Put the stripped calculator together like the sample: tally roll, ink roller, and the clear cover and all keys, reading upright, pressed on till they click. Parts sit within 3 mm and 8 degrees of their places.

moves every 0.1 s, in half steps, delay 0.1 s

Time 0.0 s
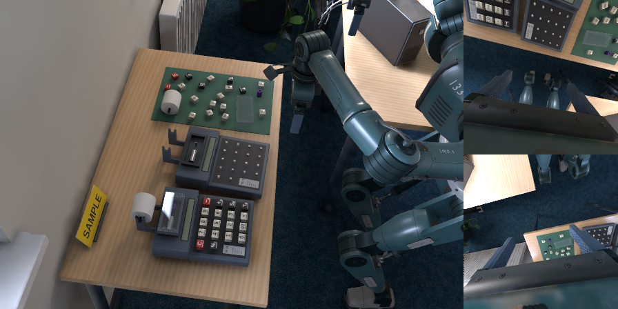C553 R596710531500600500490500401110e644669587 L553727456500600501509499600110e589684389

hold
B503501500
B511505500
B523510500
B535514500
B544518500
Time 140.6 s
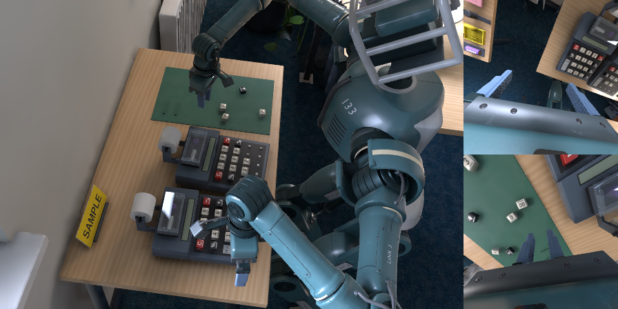C553 R497774506500600500449500414025e545700556 L517727355500600501494499600110e573704315

R619518525500588500500
R624518519500586500500
R625522513500580500500
R619524508499570498500e564516539
R594524505499552498500e549516525
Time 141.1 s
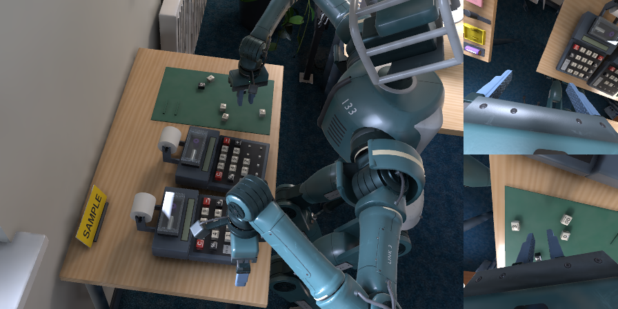C553 R529779512499600500403499475025e564701572 L517727355500600501494499600110e573704315

R562524503500534497500e529514516
R531516502502516499500
R510506500
hold
R500500500499500498500
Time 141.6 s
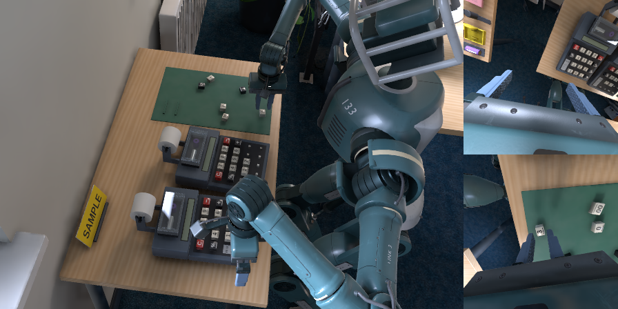C553 R541783512499600500400499496025e572704576 L517727355500600501494499600110e573704315

hold
hold
R500514500
R500526500
R502532499
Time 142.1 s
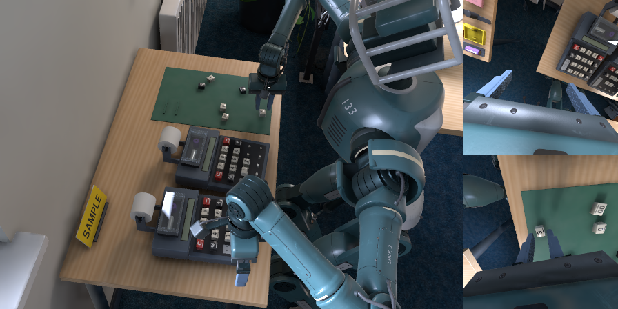C553 R541785512500600500400500496025e572705576 L517727355500600501494499600110e573704315

R500530500
R500522500
R500512500500500500484
R500506500
hold
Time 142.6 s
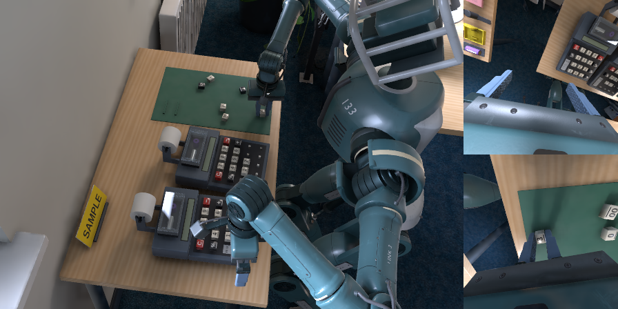C553 R541791512500600500400500496018e570707575 L517727355500600501494499600110e573704315

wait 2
R500498500
R500494500
R500474500
R493454500500496500500
R457446500500476500500e490470493
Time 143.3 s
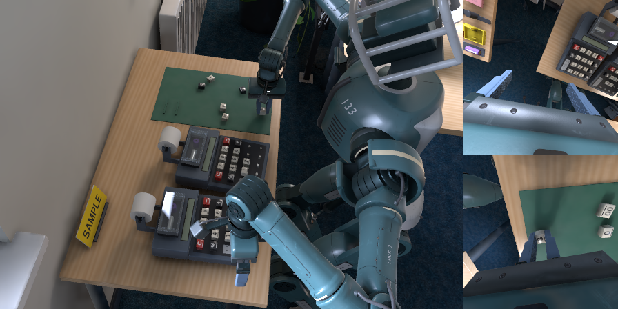C553 R541787512500600500400500496017e570707575 L517727355500600501494499600110e573704315

R417450500500452500500e466466481
R389462499500430500500e446470468
R378476497500418500500e434480459
R377484493501412502500e434486455
R383488488501410502500
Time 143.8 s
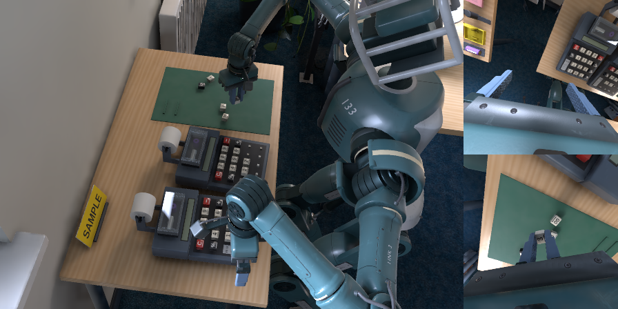C553 R515777512501600500418500443017e561699569 L517726355500600501494499600110e573704315

R388490481500410500500
R397492473500408500500
R415494451501408502500
R441494432500408503500
R490496417498408501500e463498450
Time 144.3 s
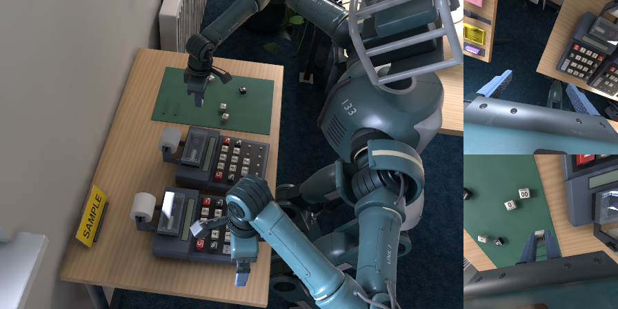C553 R489774502500600500488500401017e543700554 L517727355500600501494499600110e573704315

R536498415500408500500
R567500419500410500500
R582502423500410500500
R593504427500410500500
R601504431499412498500
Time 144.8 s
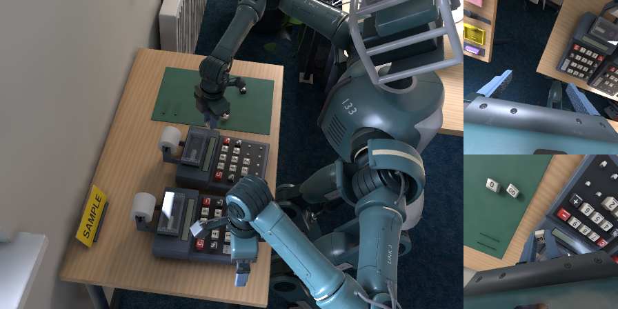C553 R502774481499600500567501426017e537700545 L517727355500600501494499600110e573704315

R603508435499420498500e486496475
R598512441499430498500e483496468
R578516457500450497500
R551516471499470498500
R525512486499486498500
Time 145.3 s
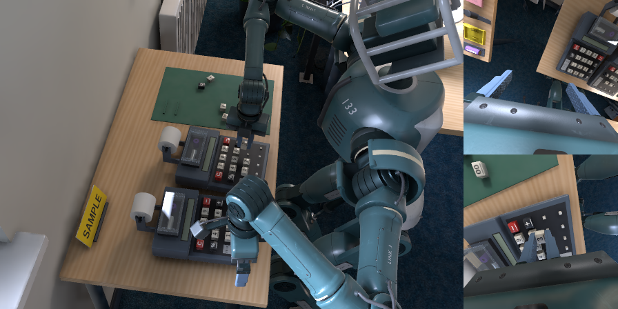C553 R526777466500600500598500480017e533699538 L517727355500600501494499600110e573704315

R508504497
hold
hold
R500512497
R500522497
R500522497
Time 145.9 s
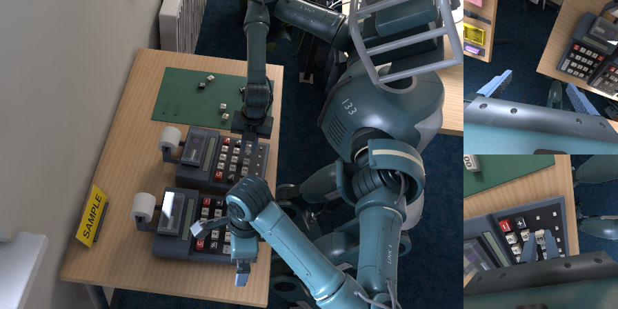C553 R528779465500600500599500483017e532701536 L517727355500600501494499600110e573704315

R500518500
R500516500
R500516500
R500518500
R500520500
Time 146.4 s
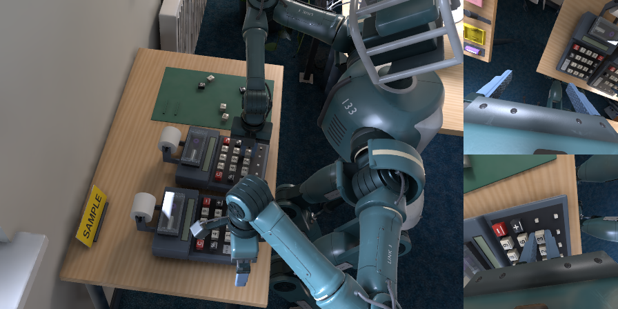C553 R528784465500600500599500483017e531704535 L517727355500600501494499600110e573704315

R500518500500500500500
R500516500
R500506500
R500498500
R500496500
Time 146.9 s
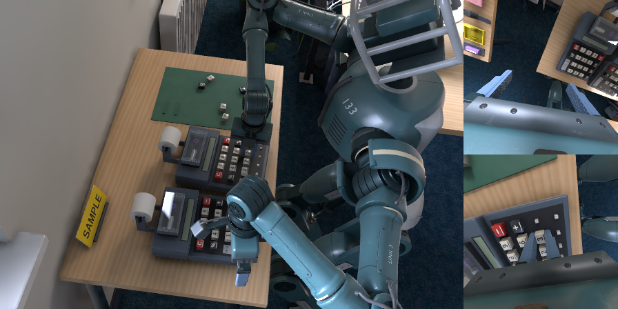C553 R528784465500600500599500483017e531704535 L517727355500600501494499600110e573704315

hold
R500494500
hold
R500500500
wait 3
R500500500500500500510
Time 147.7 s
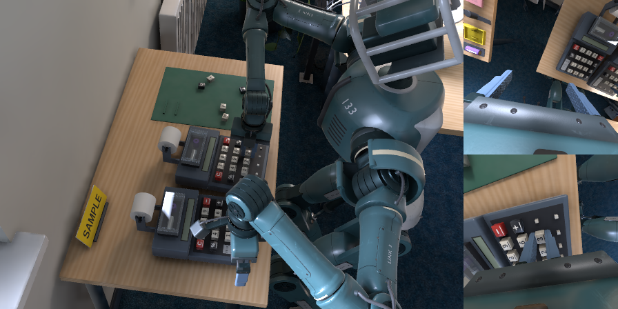C553 R528784465500600500599500483017e531704535 L517727355500600501494499600110e573704315

R500500500500500500508
hold
hold
R500498500
R500480503500508500500
R496458505500518500500
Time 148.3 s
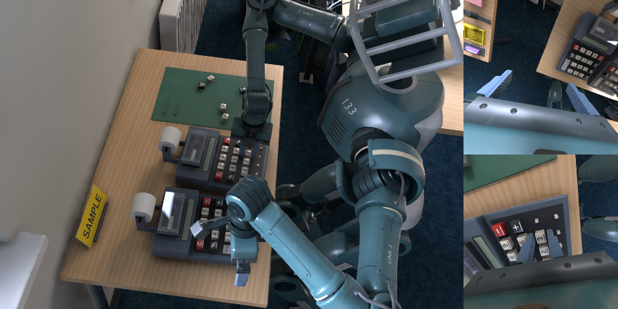C553 R528784465500600500598500483025e531704535 L517727355500600501494499600110e573704315

R487452522500544500500
R476458545500570500500
R472472556500586500500
R472484559500588500500e531488547
R472492556500588500500e530490543
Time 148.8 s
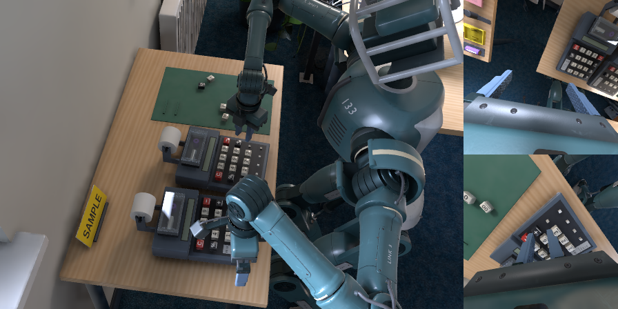C553 R523773474500600500574500433025e536699544 L517727355500600501494499600110e573704315

R473496553500588500500e528496537
R473498550502590499500e524498532
R475500549502588499500e524500532
R475502549500588500500e523500528
R476502548500588500500
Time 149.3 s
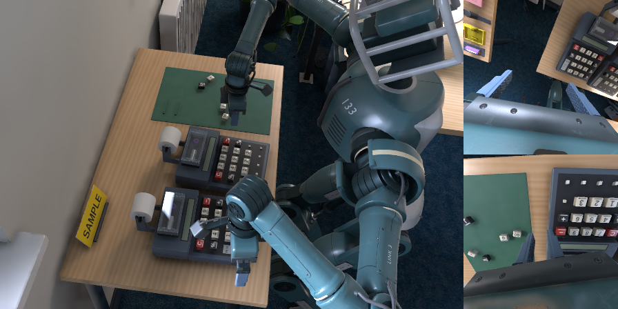C553 R516772488500600500500500400025e544698554 L517727355500600501494499600110e573704315

R476502545501588502500
R478504544501588502500
R476504545500590500500
R476502545500590500500e518500517
R478504544500588500500e514498512
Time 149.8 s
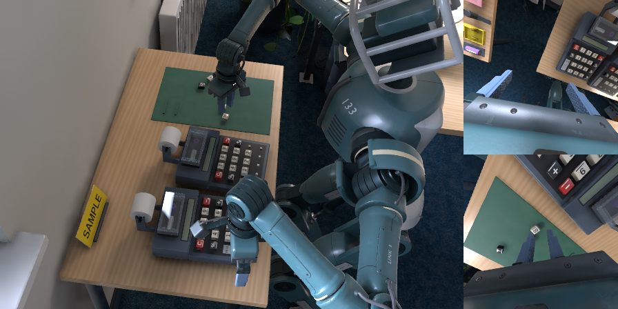C553 R510773501500600500426500433025e550699561 L517727355500600501494499600110e573704315

R478504544501588502500e514500512
R476504545501588502500e514504512
R476504545500588500500e514502512
R476504545500588500500
R476504548501588502500
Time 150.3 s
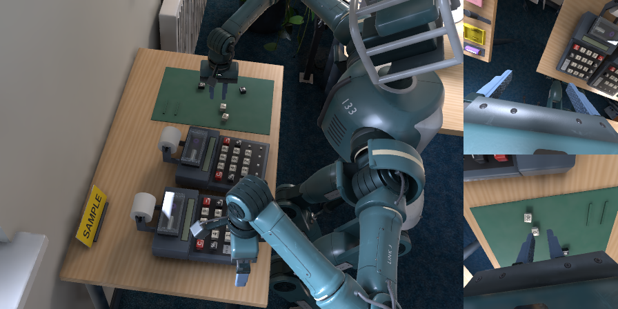C553 R503774513500600500400500510025e554699564 L517727355500600501494499600110e573704315

R476506548501588502500
R475508549500588500500
R474510552500588500500e505500504
R474512555501588502500
R471514557501588502500
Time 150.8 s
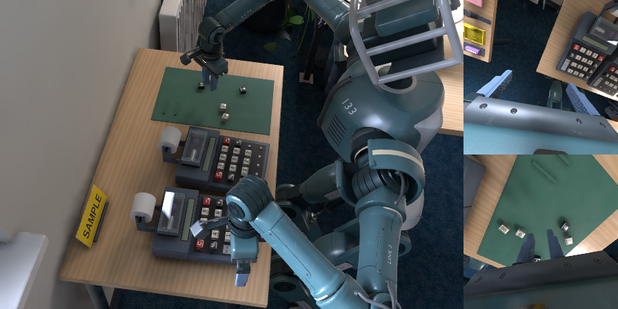C553 R497776526500600500440500580025e556700567 L517727355500600501494499600110e573704315

R469520558500586500500
R475526549500572500500
R482530536501554502500
R490522520503532500500
R496510508
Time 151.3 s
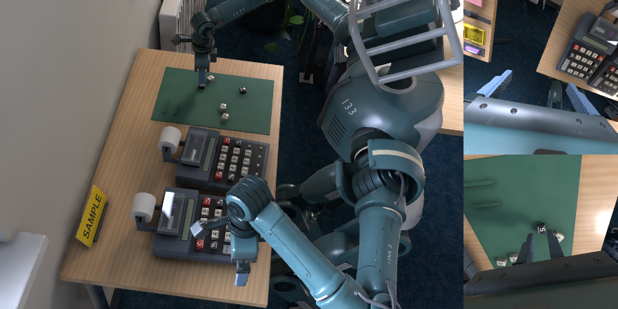C553 R490783539500600500501500600025e556704567 L517727355500600501494499600110e573704315

hold
hold
hold
hold
R500512497
R499524496
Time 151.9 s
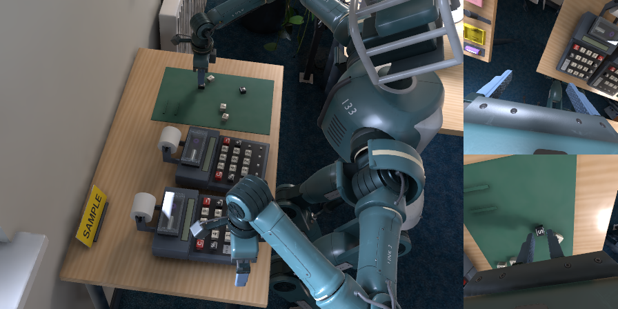C553 R490783539500600500503500600025e555704566 L517727355500600501494499600110e573704315

R500532497
R500530500
R500522500
R500514500498502501484
hold
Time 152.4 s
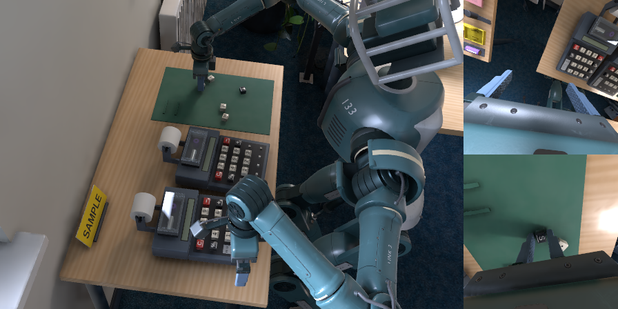C553 R490790539500600500503500600025e554707565 L517727355500600501494499600110e573704315

R500502500500500500500
hold
hold
R500498500
R502492499
R504474492500492500500e504480502
